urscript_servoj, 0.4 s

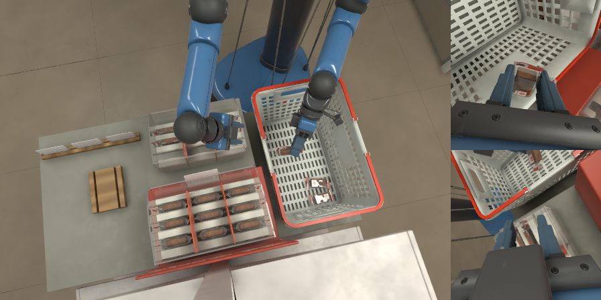R joints -21 49 45 32 -110 -78, 558 91 347, -44 36 -82, 88 34 -32, 36. L joints 6 -16 116 -3 -57 -86, 483 267 243, 67 11 -74, 73 12 68, 35. Torso joints 666. Base. Camera 828 198 1210, -23 -13 -96, -48 88 0
servoj([-0.3746, 0.8619, 0.7906, 0.5554, -1.9220, -1.3585]) # right
rq_move(158) # right
servoj([0.1063, -0.2792, 2.0167, -0.0442, -0.9935, -1.5092]) # left
rq_move(160) # left
set_torso([0.666])
set_base([0.000, 0.000, 0.0000])

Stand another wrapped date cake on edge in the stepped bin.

servoj([-0.4222, 0.8962, 0.6911, 0.6851, -1.9067, -1.2223]) # right
servoj([0.0857, -0.3498, 2.1359, 0.0076, -0.9736, -1.8039]) # left
rq_move(161) # left
set_base([0.000, 0.000, 0.0001])
